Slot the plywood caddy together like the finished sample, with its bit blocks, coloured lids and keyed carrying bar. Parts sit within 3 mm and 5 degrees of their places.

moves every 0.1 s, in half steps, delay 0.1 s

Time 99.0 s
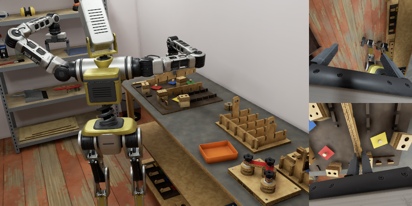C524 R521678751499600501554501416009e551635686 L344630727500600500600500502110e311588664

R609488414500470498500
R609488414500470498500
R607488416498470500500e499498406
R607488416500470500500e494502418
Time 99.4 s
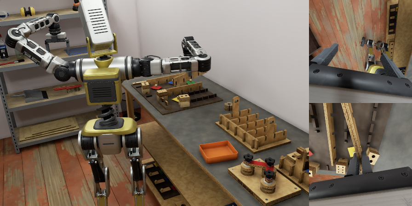C524 R544676732499600501571501430009e555633662 L344630727500600500600500502110e311588664

R605488412500470498500e488504421
R603486407500470498500
R597486403498468500500
R592486397498466500500e478478435
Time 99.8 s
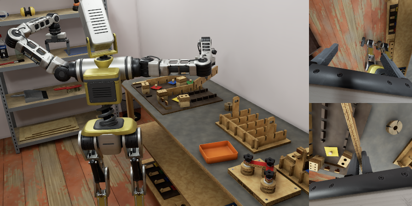C524 R567673713499600501585501447009e552633644 L344630727500600500600500502110e311588664

R582488390500466498500e472464430
R574484384500464498500
R565484379500464498500e469472442
R557486377500464500500e467474446
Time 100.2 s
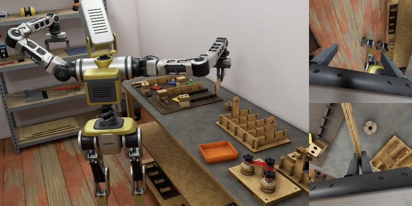C524 R585670690499600500595501470009e547628630 L344630727500600500600500502110e311588664

R549484372500464500500e467484450
R543484370500464500500e466494454
R537486368500464498500e472498460
R535486368498464498500e476496469
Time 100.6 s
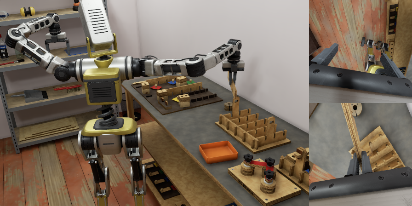C524 R595667666499600500600501493009e540625620 L344630727500600500600500502110e311588664

R535486368498464500500e483494481
R535486368500464500500
R535494370500464500500
R533510380498466498500
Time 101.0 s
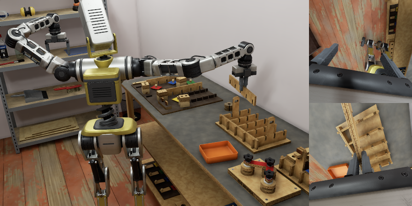C524 R604664634499600501598500522009e536624615 L344630727500600500600500502110e311588664

R523548417498476498500
R512586457498486500500
R507604486
R504602498e498558494
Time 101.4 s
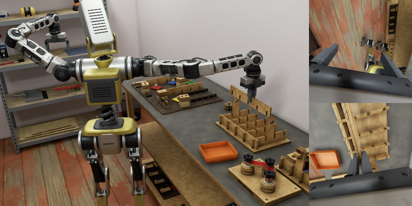C524 R608671616500600500593500538009e537627615 L344630727500600500600500502110e311588664

R500584502
R500560502
R500530502
R500508502
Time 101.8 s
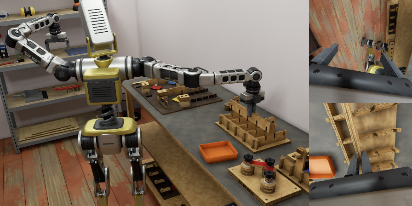C524 R609692615500600500592501539009e537637614 L344630727500600500600500502110e311588664

hold
hold
R500514500
R500528498
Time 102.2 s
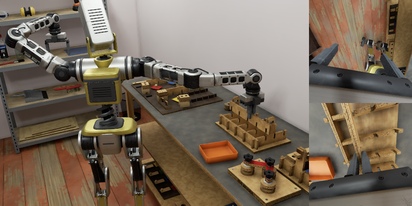C524 R609693615500600500592500539009e537638614 L344630727500600500600500502110e311588664

R500536500
R500534502
R498524508
R495518514
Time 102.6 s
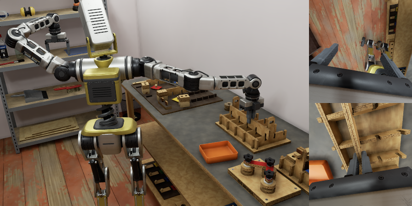C524 R609700615500600500592500539009e537641615 L344630727500600500600500502110e311588664

R495518510
R498518504
R500522500
R500528500
